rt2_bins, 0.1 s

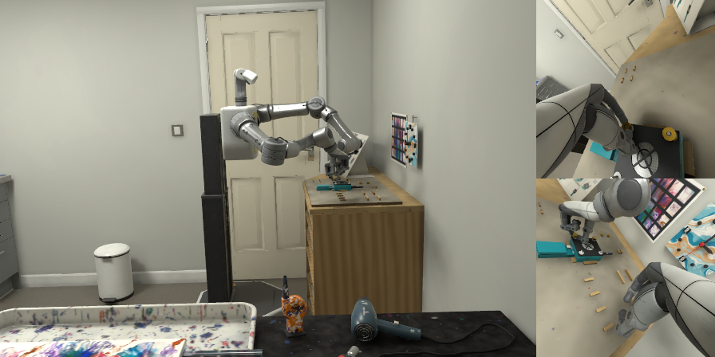R 549 -247 1024, 0 0 -100, 80 59 0, 6, tips 17 35 122, 18 67 124, 7 47 80, -10 44 71. L 554 36 941, 1 0 -100, 63 -77 1, 3, tips 18 -37 122, 19 -65 124, 7 -48 68, -11 -46 61. Base. Camera 312 -2492 1437, -5 98 -18, 100 4 -4

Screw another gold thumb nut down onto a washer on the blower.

0 128 128 128 128 128 128 240 128 128 128 128 128 128 128 128 128 128 128 128 128 128 128 129 128 86 255 128 128 128 128 128 128 128 128 128 128 128 128 128 128 128
